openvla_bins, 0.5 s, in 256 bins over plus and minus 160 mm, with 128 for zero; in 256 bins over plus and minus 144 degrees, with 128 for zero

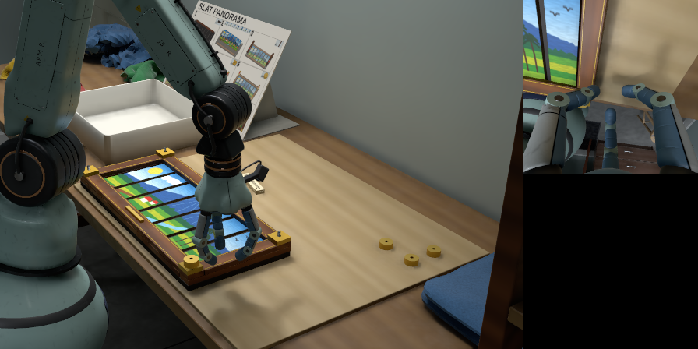R -63 128 1284, -1 90 43, 29 42 -86, 38, tips 0 -27 147, 23 13 146, -23 13 147. Base. Camera 1561, 2 -90 -43

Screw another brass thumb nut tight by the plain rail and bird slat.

128 128 128 128 128 128 68 128 128 128 128 128 128 128 128 128 143 108 128
